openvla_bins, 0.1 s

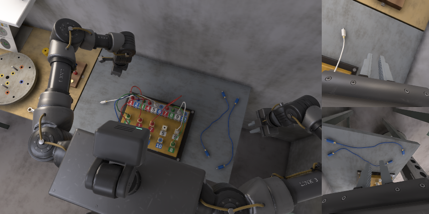R 410 94 1045, -26 32 91, 12 95 -30, 21. L -238 -187 1217, -34 22 92, 17 -94 29, 17. Base. Camera 1238, -4 -30 -95

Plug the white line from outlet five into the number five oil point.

128 128 128 128 128 128 49 121 130 130 128 118 118 40 128 128 128
